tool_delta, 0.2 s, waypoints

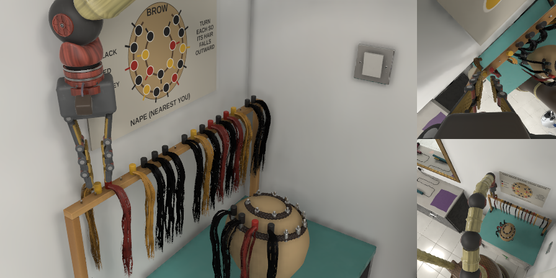R -203 444 749, 1 100 1, 97 -2 23, 20. Base. Camera 1543, 0 45 89, 100 0 0

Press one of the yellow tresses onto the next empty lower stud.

R502496501501500499500
